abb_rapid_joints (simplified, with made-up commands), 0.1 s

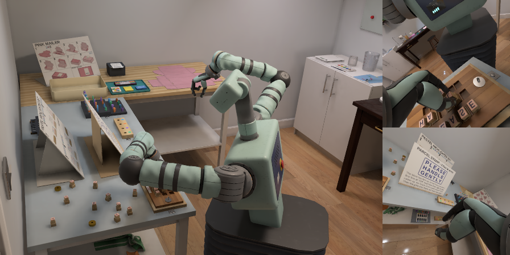R joints 91 132 -49 124 136 -82 48, 398 -400 303, 0 0 -100, 100 0 0, 10, tips 13 23 104, 13 55 105, 5 36 62. L joints 103 37 -84 94 151 -89 -39, 412 2 52, -3 22 -97, 76 63 12, 3, tips 14 -28 105, 13 -51 105, 6 -37 56. Torso joints 140. Base. Camera -40 1249 970, 24 -86 -44, -95 -29 5
T_ROB_R: MoveAbsJ [90.9,132.2,-49.5,123.7,135.6,-81.9,48.1], v10, fine, tool0;
T_ROB_R: g_MoveTo 10.3;
T_ROB_R: Set_thumb [13.1,22.9,104.3];
T_ROB_R: Set_index [12.5,55.4,105.3];
T_ROB_R: Set_middle [5.4,36.3,62.3];
T_ROB_L: MoveAbsJ [103.4,37.2,-84.4,94.2,150.5,-88.9,-38.9], v10, fine, tool0;
T_ROB_L: g_MoveTo 3.0;
T_ROB_L: Set_thumb [14.0,-28.5,104.6];
T_ROB_L: Set_index [13.4,-51.2,105.4];
T_ROB_L: Set_middle [5.8,-36.9,55.6];
Set_torso [139.7];
Set_base [0.0,0.0,0.0];

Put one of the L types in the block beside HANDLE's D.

T_ROB_R: MoveAbsJ [90.9,132.2,-49.3,123.7,135.6,-82.0,48.2], v10, fine, tool0;
T_ROB_R: g_MoveTo 10.7;
T_ROB_R: Set_thumb [13.1,22.7,104.3];
T_ROB_R: Set_index [12.4,55.1,105.3];
T_ROB_R: Set_middle [5.3,36.4,61.9];
T_ROB_L: MoveAbsJ [100.7,39.2,-82.0,95.8,149.3,-86.8,-41.9], v150, fine, tool0;
T_ROB_L: g_MoveTo 0.4;
T_ROB_L: Set_thumb [14.5,-33.8,103.3];
T_ROB_L: Set_index [14.1,-46.2,104.0];
T_ROB_L: Set_middle [5.7,-36.9,55.5];
Set_base [0.0,-0.3,0.0];
